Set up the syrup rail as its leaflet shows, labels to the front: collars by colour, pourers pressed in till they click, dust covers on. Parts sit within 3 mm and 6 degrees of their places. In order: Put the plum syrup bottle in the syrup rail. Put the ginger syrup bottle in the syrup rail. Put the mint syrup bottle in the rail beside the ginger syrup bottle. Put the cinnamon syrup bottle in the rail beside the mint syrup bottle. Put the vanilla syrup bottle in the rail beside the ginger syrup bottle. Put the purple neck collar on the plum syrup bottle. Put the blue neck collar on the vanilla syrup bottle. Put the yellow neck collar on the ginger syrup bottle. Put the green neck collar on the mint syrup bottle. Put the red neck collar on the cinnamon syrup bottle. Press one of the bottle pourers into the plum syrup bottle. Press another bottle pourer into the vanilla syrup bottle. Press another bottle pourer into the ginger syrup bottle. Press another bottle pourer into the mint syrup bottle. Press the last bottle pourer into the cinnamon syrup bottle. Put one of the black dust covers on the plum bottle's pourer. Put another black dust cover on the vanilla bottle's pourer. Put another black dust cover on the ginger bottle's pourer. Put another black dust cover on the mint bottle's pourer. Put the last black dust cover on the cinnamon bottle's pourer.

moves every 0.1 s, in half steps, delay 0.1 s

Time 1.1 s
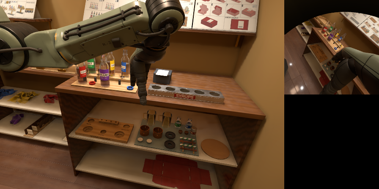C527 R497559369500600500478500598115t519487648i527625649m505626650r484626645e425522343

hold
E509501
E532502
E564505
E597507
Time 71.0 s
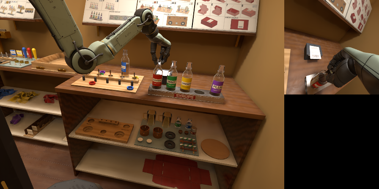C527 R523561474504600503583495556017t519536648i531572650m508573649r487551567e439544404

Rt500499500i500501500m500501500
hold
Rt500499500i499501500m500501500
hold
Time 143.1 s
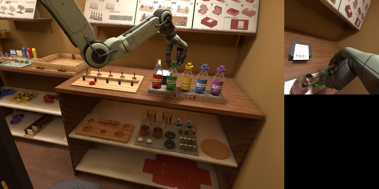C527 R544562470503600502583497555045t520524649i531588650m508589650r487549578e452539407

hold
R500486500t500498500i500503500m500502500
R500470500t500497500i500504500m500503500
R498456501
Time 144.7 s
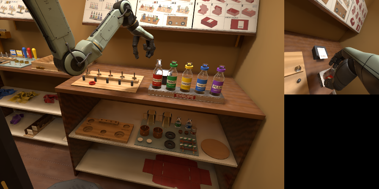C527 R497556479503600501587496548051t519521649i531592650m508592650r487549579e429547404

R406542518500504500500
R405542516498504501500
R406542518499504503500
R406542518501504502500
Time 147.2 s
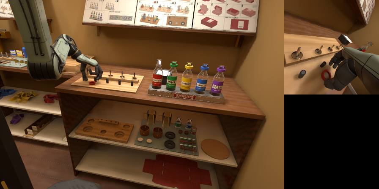C527 R420600493503600501593497537051t520521649i531592650m508592650r487549579e409550394

R500528500
R500516500
hold
R500502500
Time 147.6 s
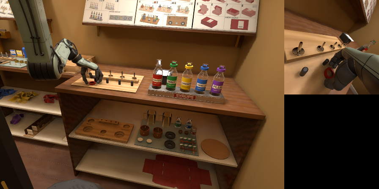C527 R420604493503600501593497537051t519521649i531592650m508592650r487549579e409550393

Rt500499500
Rt500503500i500497500m500497500
Rt500506500i500494500m500494500
Ri500494500
Rt500506500i500493500m500494500
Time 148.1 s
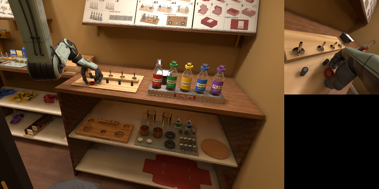C527 R420604493503600501593497537043t519524649i531587650m508586650r487549579e409550394

Rt500505500i500493500m500494500
Rt500505499i500493499m500494499
Rt500502499i500493499m500494499
Rt500505499i500497499m500498499
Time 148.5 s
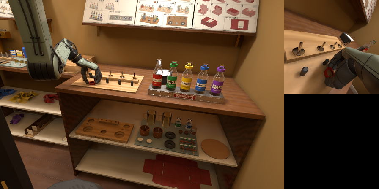C527 R420604493503600501593497537036t519525649i531580650m508581650r487549579e409550394

Rt501510498i499497499m500497498r500500498
R500500500500500500500t501516497i499495499m500495498r500500496
Rt501516497
Ri499493498m500494498r500500497
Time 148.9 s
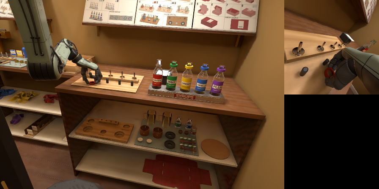C527 R420604493503600501593497537034t519527648i531580650m508581650r487549576e409550393

R500500500r500500497
Rr500500497
Rt501510499i500495499m500495499r500501497
R500498500r500501497
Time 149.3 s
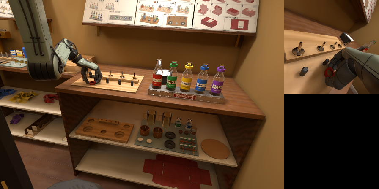C527 R420604493503600501593497537034t519527648i531580650m508581650r487549573e409550393

R504486500r500501497
R512472497t501510498i499495499r500501497
R537460492500498500500
R563452489500494500500
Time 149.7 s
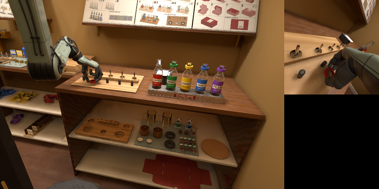C527 R424598493503600501593497538035t519527649i531580650m508581650r487551569e410550392

R581448485500492500500t502511498r500501499
R589448482500492500500t502512498i499494499m499494498
R592448483500492500500t502513497
R592448483501492497500t501514497i499493498m500493497
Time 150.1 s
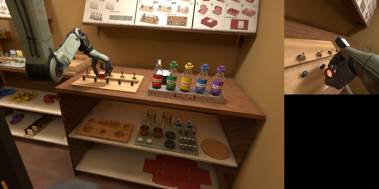C527 R441588490502600501590498543034t520527649i531580650m508581650r486552568e412550389

R592448483501494497500
R592450483499494498500
R592450483499492498500m500494498
R592450483501492497500
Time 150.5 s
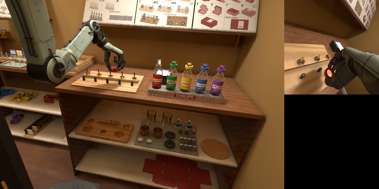C527 R464575485502600501587498549034t520527649i531580650m508581650r486552568e414550390

R592448483501492497500
R592450483499492498500
R592450483499494498500
R592450483502494499500
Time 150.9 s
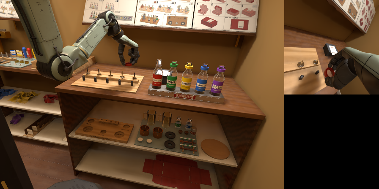C527 R485564482502600501584497554034t520527649i531580650m509581650r486552568e421549397

R592450483502492499500
R594452482499492498500
R595456484499492498500
R595460484499492498500
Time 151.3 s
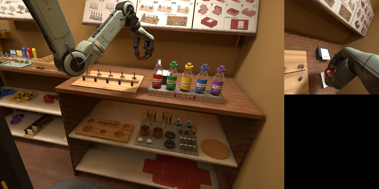C527 R506553478502600502580497560034t520527649i531580650m509581650r486552568e434546404

R592474483500494500500
R581490485500494500500
R553508488
R524518493501498497500
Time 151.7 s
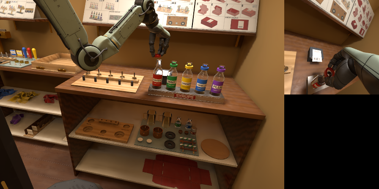C527 R522550475501600502577498563034t520527649i531580650m509581650r486552568e444542408

R504514500
Rt501512498i499494499m499495499
Rt501510498i499495499m499496499
hold
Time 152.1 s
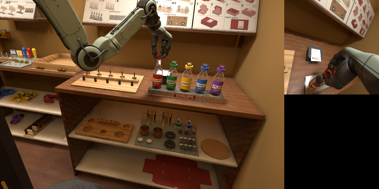C527 R523553475502600502577497564034t520527649i531580650m508581650r486552568e444542407

hold
R500502500
R500506500
R500510500
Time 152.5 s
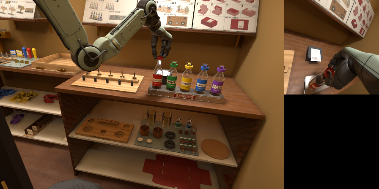C527 R524553475503600502577497564034t520527649i531580650m508581650r486552568e444542407

R500510500
R500510500
R500510500
R500510500
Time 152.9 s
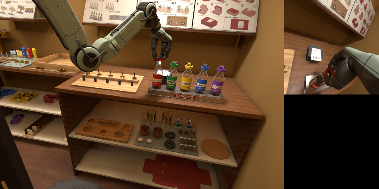C527 R524556474502600502577497564034t520527649i531580650m508581650r486552568e443543406

R500508500
R500510500
R500510500
R500510500
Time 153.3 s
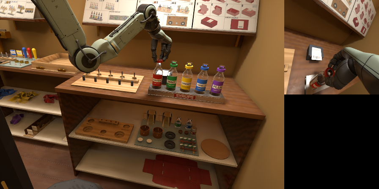C527 R524558475502600502577497564034t520527649i531580650m508581650r486552568e442543405

R499510498
R499510498t500510499
R497510499
R498512501
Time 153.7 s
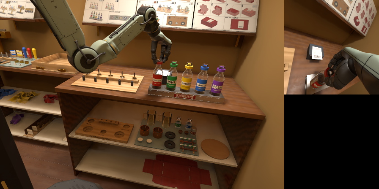C527 R523560474502600502577497564035t519527649i531580650m508581650r486552568e441544404

R500510500
R500506500
hold
hold
Rt500505499i500497499m500497499
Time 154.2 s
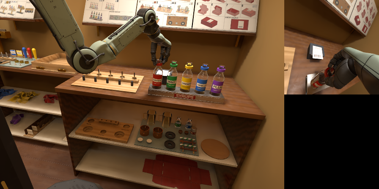C527 R523562474502600502577497564036t519526649i531580650m508582650r486552568e441544404

Rt500499500i500499500m500499500
Ri500501500m500501500
R500502500
Rt500499500i500502500m500502500
hold
Rt500495500i500505500m500505500r500500501
Rt500497500i500506500r500498505
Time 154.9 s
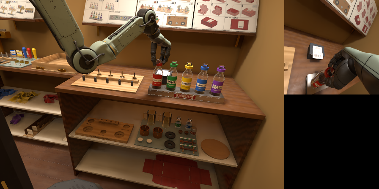C527 R523562474502600502577497564039t519525649i531582650m508584650r486552568e441544404

Rt500499500r500497508
Rr500497508
Rt501502500r500499506
Rr500500504
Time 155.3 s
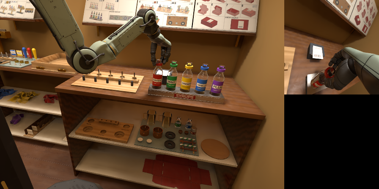C527 R523562474503600502577497564046t519523649i531588650m508588650r487548576e441544404

hold
hold
R500476500r500500501
R500454500
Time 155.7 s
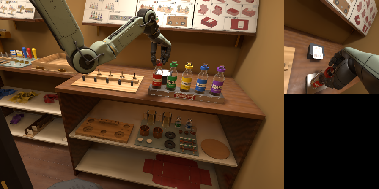C527 R523560474503600502577497564045t520524649i531588650m508588650r487548579e441544405

R500450500
R500460500
R500476500
R500492500
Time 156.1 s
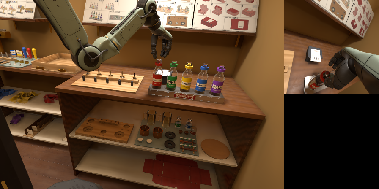C527 R523551474503600502577497564045t520524649i531588650m508588650r487548580e444542407

hold
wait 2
Rt500496500i499506501m500495497
Rt500485501i496518502m499479484
Rt500473500i493528500m499468464
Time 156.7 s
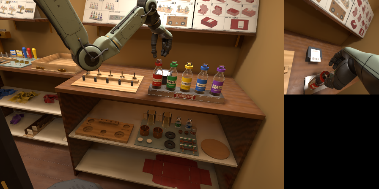C527 R523551474503600502577497564050t520519650i530596652m507579645r487548580e445542407

Rt500473499i493528497m500472454
Rt500478497i493519496m501486462
Rt500487498
Rm501498492
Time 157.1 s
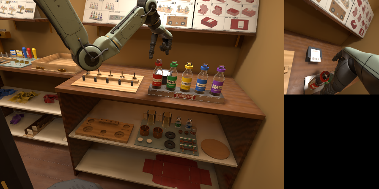C527 R523551474503600502577497564081t519489648i521625648m507552595r487548580e445542407

Ri499500500m500501494
hold
hold
hold
